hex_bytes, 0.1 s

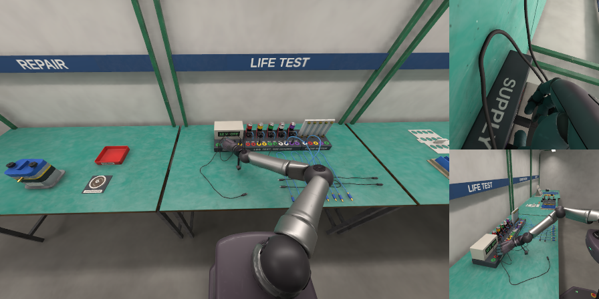R 32 729 724, 13 42 90, -98 -6 17, 15, tips 18 25 106, 17 66 108, 6 44 74, -10 40 66, -21 39 59. Base. Camera 786, 0 74 67, 100 0 0

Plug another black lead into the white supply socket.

7BC80C7E6800800800D90804813800800800800800800800800800800800800800800800800
